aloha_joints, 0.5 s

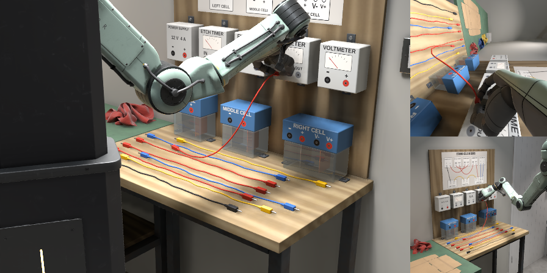R joints 77 36 82 51 -87 -116, 396 -638 268, 41 -62 -67, 84 55 0, 0, tips 24 42 128, 27 68 131, 8 55 76, -14 52 67. Torso joints 758. Base. Camera -955 -41 592, 91 -26 -33, -27 -96 0
[1.351, 0.621, 1.423, 0.883, -1.510, -2.026, 0.00, 0.024, 0.042, 0.128, 0.027, 0.068, 0.131, 0.008, 0.055, 0.076, -0.014, 0.052, 0.067, 0.758, 0.000, 0.000, 0.000]

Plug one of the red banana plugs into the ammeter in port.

[1.347, 0.528, 1.619, 0.861, -1.554, -1.795, 0.07, 0.023, 0.035, 0.128, 0.024, 0.075, 0.131, 0.008, 0.055, 0.077, -0.013, 0.052, 0.068, 0.757, 0.000, 0.000, 0.001]
